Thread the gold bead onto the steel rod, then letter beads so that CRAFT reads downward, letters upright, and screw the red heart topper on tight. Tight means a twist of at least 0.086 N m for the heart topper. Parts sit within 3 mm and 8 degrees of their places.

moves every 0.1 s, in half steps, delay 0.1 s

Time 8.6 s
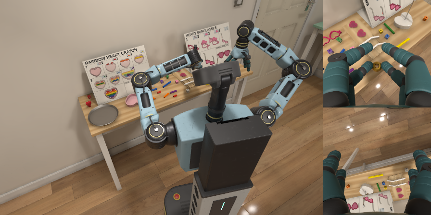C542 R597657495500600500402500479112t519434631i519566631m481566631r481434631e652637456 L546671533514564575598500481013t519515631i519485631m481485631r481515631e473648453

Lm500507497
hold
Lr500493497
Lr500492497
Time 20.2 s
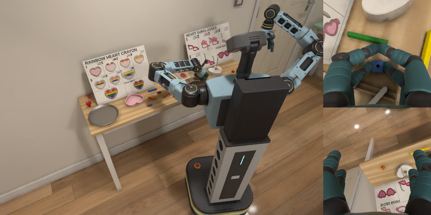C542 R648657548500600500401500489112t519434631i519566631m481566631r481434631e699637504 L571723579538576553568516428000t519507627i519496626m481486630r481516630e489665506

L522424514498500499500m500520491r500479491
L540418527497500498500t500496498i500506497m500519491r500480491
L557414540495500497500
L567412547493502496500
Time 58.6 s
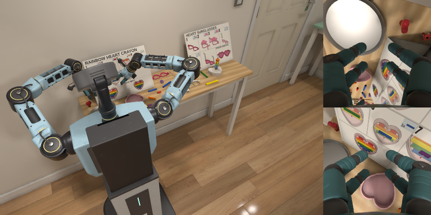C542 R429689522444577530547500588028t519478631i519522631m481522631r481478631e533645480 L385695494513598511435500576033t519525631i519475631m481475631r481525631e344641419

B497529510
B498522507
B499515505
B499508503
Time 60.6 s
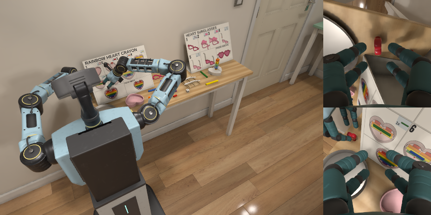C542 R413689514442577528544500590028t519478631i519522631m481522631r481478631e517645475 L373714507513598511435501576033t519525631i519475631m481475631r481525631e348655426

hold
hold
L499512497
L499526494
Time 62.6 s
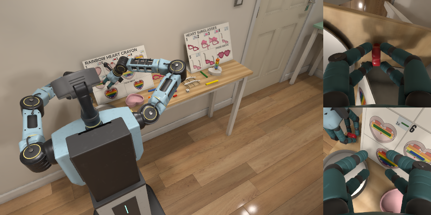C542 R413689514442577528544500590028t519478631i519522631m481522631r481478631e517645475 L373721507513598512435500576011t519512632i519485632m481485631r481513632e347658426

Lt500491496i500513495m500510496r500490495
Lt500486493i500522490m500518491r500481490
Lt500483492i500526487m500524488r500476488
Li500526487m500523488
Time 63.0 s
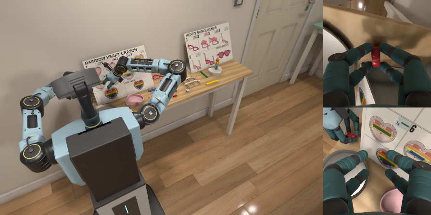C542 R413689514442577528544500590028t519478631i519522631m481522631r481478631e517645475 L373721507513598512435500576008t519510631i519486631m481486631r481511630e347658426

L496484495t500485493
L493460493
R481502489501508498500 L484440484500498500500
R449510476505522496500 L476430472500494500500
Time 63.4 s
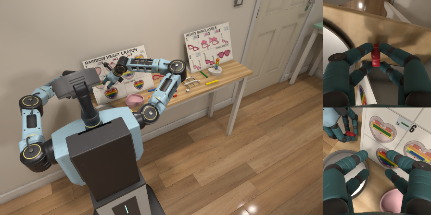C542 R413689514443577528544500590028t519478631i519522631m481522631r481478631e517645475 L372718507513598512435500576007t519510630i519486631m481487631r481511631e347657426

R419518463507536493500 L463432451500486500500
R401522458510544492500e366426521 L448436430498478499500
R394522453510548492500 L440438414498472499500
R394522453512548493500 L435440406498470499500
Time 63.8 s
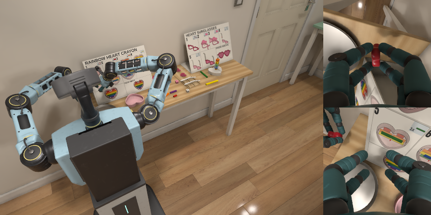C542 R400692509453578541561495579028t519478631i519522631m481522631r481478631e505638478 L366707499512598513429499570007t519510630i519486631m481487631r481511631e339650419

R400520455512546493500 L437442407498470499500
R408520458511542495500 L442448413498472499500e446464418
R413518461511538495500e362554516 L447452421498474499500
R417520466511538495500e370634541 L448452420497474501500
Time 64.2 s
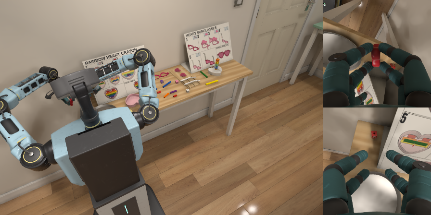C542 R384696503469577556579488561028t519478631i519522631m481522631r481478631e477630478 L355698484510598515418499557007t519510630i519486631m481487631r481511631e327643405

R419524477511542495500e371684539 L441448415497472501500
R424534502507538497500e381666512 L437444410497470501500
R428544524504528498500e399616486 L435442406498468499500
R438550550e432570479 L436440402498468499500
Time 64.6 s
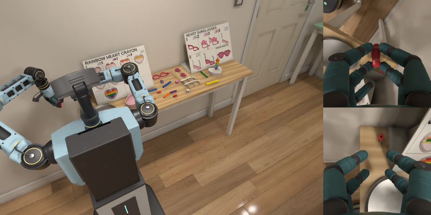C542 R371700501484575564589483542028t519478631i519522631m481522631r481478631e456652483 L345689471507598517410499543007t519510630i519486631m481487631r481511631e320639390

R448552571e451546479 L439442404497468501500
R454554587e458538479 L454456428497476501500
R460554593
R470550588 L491490484
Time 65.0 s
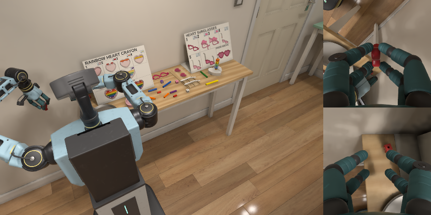C542 R361709512488575565591482538028t519478631i519522631m481522631r481478631e445662480 L335680457505598518404499528007t519510630i519486631m481487631r481511631e316639374

R486542579 Lt500487495i500523489m500521489r500479490
R506530564 Lt500491496i500519492m500517492r500484493
R522520550
R533512544 Li500518492m500516492
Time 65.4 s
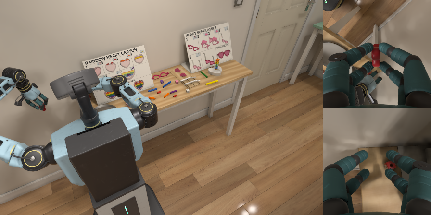C542 R358716524487575565591482538028t519478631i519522631m481522631r481478631e441667477 L335680456505598517404500527007t519510631i519486631m481487631r481511631e315639373

R537510539 Lt499490496
R530508527
R519504515
hold
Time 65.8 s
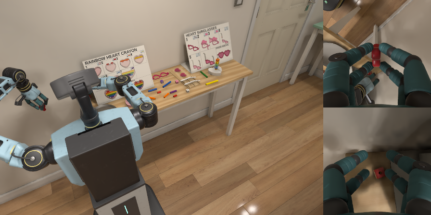C542 R363717530487575565591482539028t519478631i519522631m481522631r481478631e445669480 L335680456505598517404500527008t518510631i519486631m481487630r481511631e315639373

hold
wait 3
L504498501
R504498501 L506498502
hold
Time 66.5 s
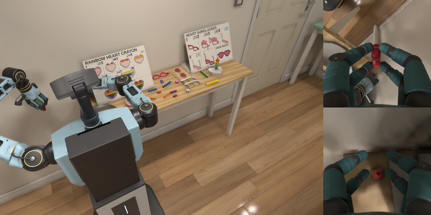C542 R364717531487575565591482539028t519478631i519522631m481522631r481478631e446669480 L335680456505598517404500527008t518510631i519486631m481487630r481511631e315639373

hold
hold
hold
R509512501
R512524501e503504502
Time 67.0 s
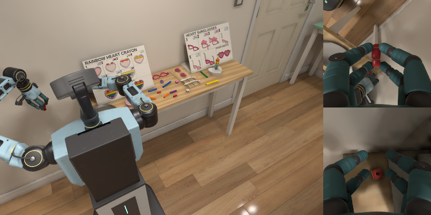C542 R364717531487575565591482539028t519478631i519522631m481522631r481478631e446669480 L335680456505598517404500527008t518510631i519486631m481487630r481511631e315639373

R512532501e506512502
R507528500e503512499
R506520499e501510498
hold
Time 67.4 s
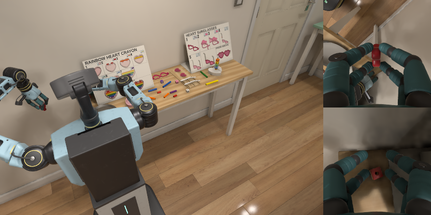C542 R365722531487575565591482539028t519478631i519522631m481522631r481478631e447670481 L335680456505598517404500527008t518510631i519486631m481487630r481511631e315639373

hold
Rt500505500i500495500m500494500r500505500
hold
Rt500505500i500495500m500494500r500505500
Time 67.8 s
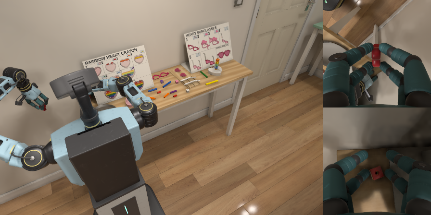C542 R365723531487575565591482539026t519479631i519521631m481521631r481479631e447670481 L335680456504598517404500527008t518510631i519486631m481487630r481511631e315639373

Rt500501500i500498500m500498500r500501500
Rt500507497i500489496m500487495r500512496
Rt500515493i500476488m500474487r500525488
Rt500521489i500468481m500466479r500535480
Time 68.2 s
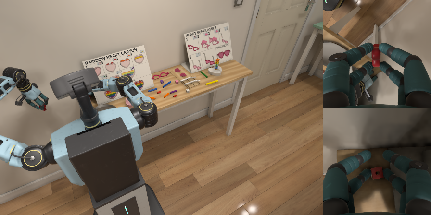C542 R365723531487575565591482539015t519484630i519515631m481516631r481482631e447670481 L335680456505598517404500527008t518510631i519486631m481487630r481511631e315639373

Rt500514493i500478486m500468481r500533481
Rt500509496i500486492m500472484r500530484
Rt500508496i500488493m500474486r500528485
Rt500507497i500489494m500475487r500526487
Rt500506498i500490495m500477488r500525488
Ri500491495r500524488
Rt500505497i500492495m500478489
Rt500505498i500492496m500479490r500523490
R499490497t500504498i500494496m500480490r500521490
R494474494i500494497m500480491
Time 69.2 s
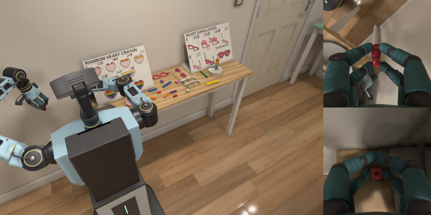C542 R365723531487575565591482539000t519492627i519503626m481514630r481483631e447670481 L335680456505598517404500527008t518510631i519486631m481487630r481511631e315639373

R483462482
R470456466
R467452445
R477444427
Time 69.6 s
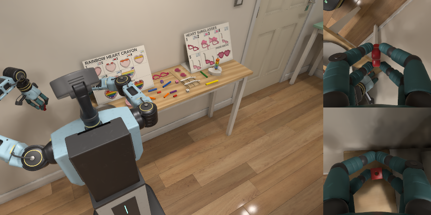C542 R363718529487575565591482539000t519492627i519504626m481514630r481483631e445669480 L335680456504598517404500527008t518510631i519486631m481487630r481511631e315639373

R496436413e501462498
R516428407
R527424410500496500500
R527424417500492500500
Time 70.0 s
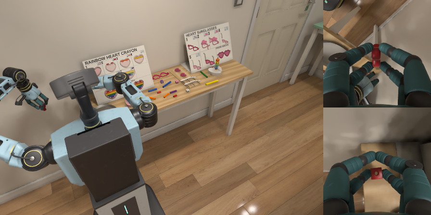C542 R360709516486574565591483539000t519492627i519504626m481514630r481483631e444663479 L335680456505598517404500527008t518510631i519486631m481487630r481511631e315639373

R521430432497482501500
R514438447496470502500
R510444456493460503500
R508444462495456504500e550476519
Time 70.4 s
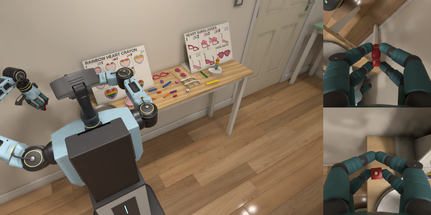C542 R363697504480574564587484547000t519492627i519504626m481514630r481483631e450658482 L335680456505598517404500527008t518510631i519486631m481487630r481511631e315639373

R506442466495454504500
R503440466495454504500
R503440466495452504500
R503440466494452506500
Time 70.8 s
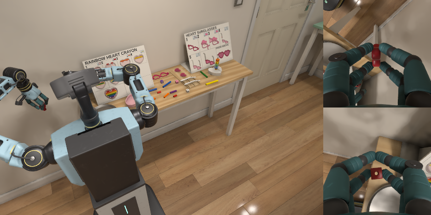C542 R363688497463575554572487568000t519492627i519504626m481514630r481483631e458654484 L335680456505598517404500527008t518510631i519486631m481487630r481511631e315639373

R505438467494452506500
R503438466494452506500
R503448471495460504500
R503468481 Lt500490496m500517492r500483491
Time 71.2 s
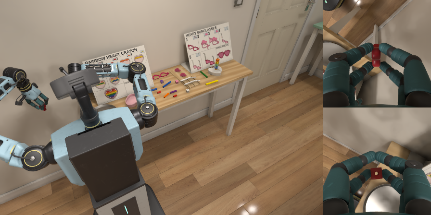C542 R363678491448576540552491585000t519492627i519504626m481514630r481483631e464653486 L335680456505598517404500527008t518510631i519486631m481487630r481511631e315639373

hold
hold
R503498499
hold
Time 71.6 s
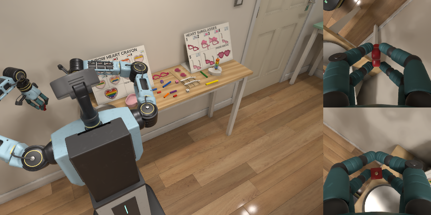C542 R363674489444576533542492590000t519492627i519504626m481514630r481483631e466653487 L335680456505598517404500527008t519510631i519486631m481487630r481511630e315639373

hold
B501495499
B501490497
B501489497
hold
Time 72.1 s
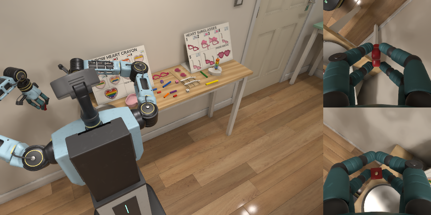C542 R364674490444576533543492590000t519492627i519504626m481514630r481483631e468653488 L336680457505598517404500527008t519510631i519486631m481487630r481511630e317639375

hold
B500499500
hold
B500498500
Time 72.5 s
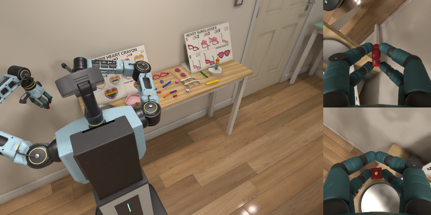C542 R367674491444576533543492590000t519492627i519504626m481514630r481483631e470653488 L338680459505598517404500527008t519510631i519486631m481487630r481511630e318639376

B500497499
B501496499
B501495499
B501495499
